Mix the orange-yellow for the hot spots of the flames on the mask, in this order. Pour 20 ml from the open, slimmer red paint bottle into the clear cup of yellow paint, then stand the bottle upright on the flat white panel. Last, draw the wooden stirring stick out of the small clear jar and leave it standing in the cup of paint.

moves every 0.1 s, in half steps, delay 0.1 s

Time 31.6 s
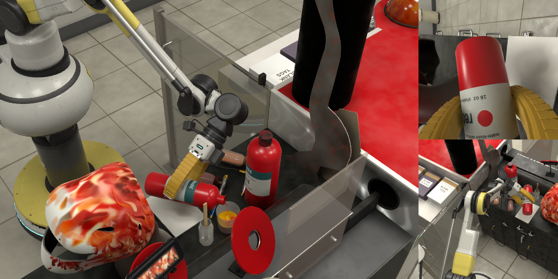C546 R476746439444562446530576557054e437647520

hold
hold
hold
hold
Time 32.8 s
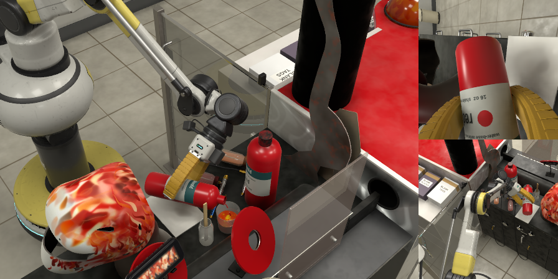C546 R476746439444562446530576557054e437647520

R500498500500500502500
hold
hold
hold
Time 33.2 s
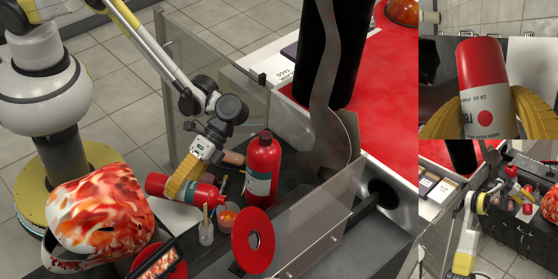C546 R476746439443562446529577557054e437647520

hold
hold
hold
hold
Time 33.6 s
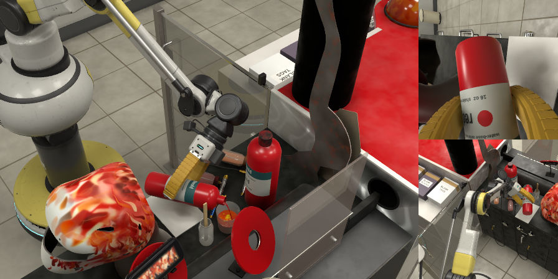C546 R476746439443562446529577557054e437647520

hold
hold
hold
hold
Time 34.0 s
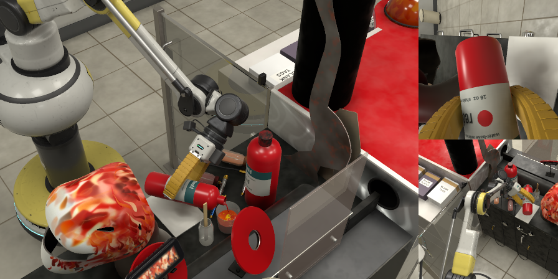C546 R476746439443562446529577557054e437647520

hold
hold
hold
hold
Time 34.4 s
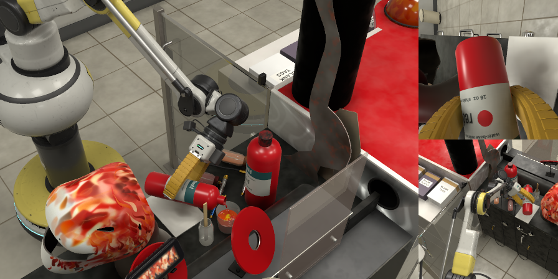C546 R476746439443562446529577557054e437647520

hold
hold
hold
hold
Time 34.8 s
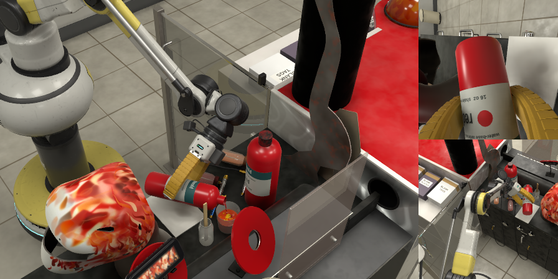C546 R476746439443562446529577557054e437647520

hold
hold
R502502502499500492500
R502506500496500486500
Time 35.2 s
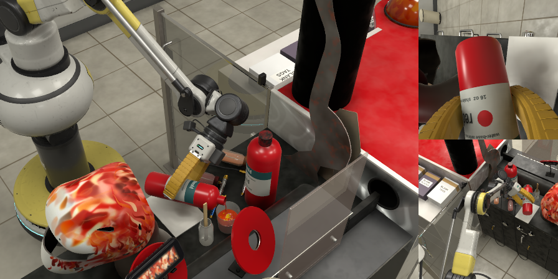C546 R476746439444563446531576557054e437647520

R502508500493500481500
R506510499491500475500
R508508499488500469500
R510502497488500467500
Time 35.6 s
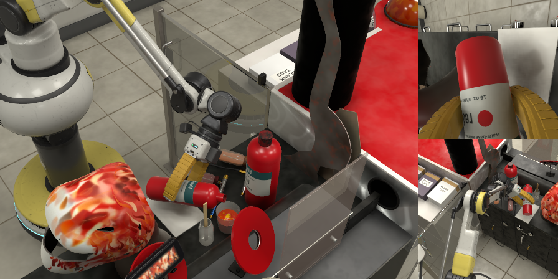C546 R477749438456568441544574551054e434642521

R508496497486504468500
R502492500484508468500
R498490500482510468500
R496490501480510470500
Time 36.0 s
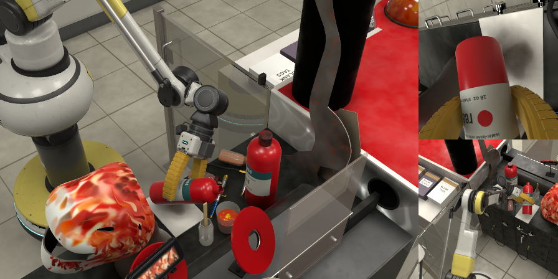C546 R478748438469569434563566540054e431636523

R494490501480512470500
R494490503480512472500
R494488501480512472500
R496490501482512472500
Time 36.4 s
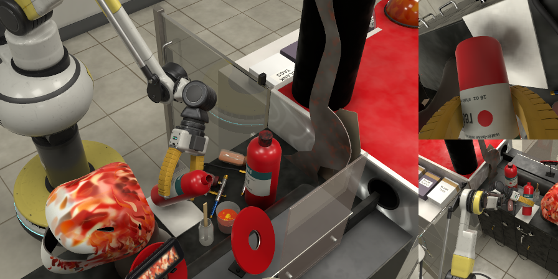C546 R477746438478564426579556524054e429632524

R494490501482512472500
R494490503480512472500
R494490503480514470500
R494492503480514470500
